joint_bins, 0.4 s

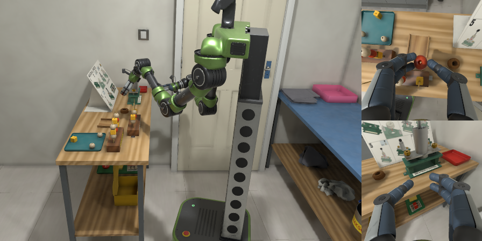R joints 61 7 101 77 -99 29, 503 -555 121, 93 -14 -34, -15 -99 0, 32, tips 0 -26 146, 12 24 147, -12 24 147. L joints -42 42 82 -2 -78 133, 648 -198 212, 51 20 -83, 25 -96 -8, 22, tips 0 19 145, 12 -19 147, -12 -21 147. Torso joints 554. Base. Camera -45 1581 904, 16 -89 -42, -98 -20 4

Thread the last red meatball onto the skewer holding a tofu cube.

128 128 128 128 128 128 65 128 128 128 128 128 128 128 128 128 124 124 136 125 124 131 37 128 128 128 128 128 128 128 128 128 128 128 128 128
